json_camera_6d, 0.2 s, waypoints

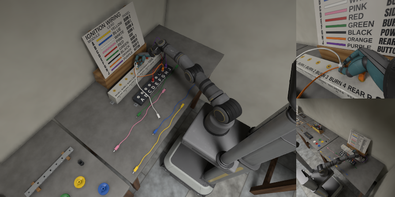R -75 -226 1210, -42 89 20, -85 -46 27, 2, tips 14 28 104, 14 49 105, 5 36 56. Base. Camera 1873, 1 -52 -85
{"arm": {"position": [-0.075, -0.226, 1.210], "rotation": [-0.328, 0.053, -0.943, -0.845, -0.463, 0.268], "gripper": 0.002, "thumb": [0.014, 0.028, 0.104], "index": [0.014, 0.049, 0.105], "middle": [0.005, 0.036, 0.056]}, "base": [0.000, 0.000, 0.000]}

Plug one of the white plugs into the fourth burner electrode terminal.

{"arm": {"position": [-0.074, -0.228, 1.203], "rotation": [-0.333, 0.051, -0.942, -0.847, -0.455, 0.275], "gripper": 0.010, "thumb": [0.012, 0.023, 0.105], "index": [0.013, 0.056, 0.105], "middle": [0.005, 0.036, 0.059]}, "base": [0.000, 0.000, 0.000]}
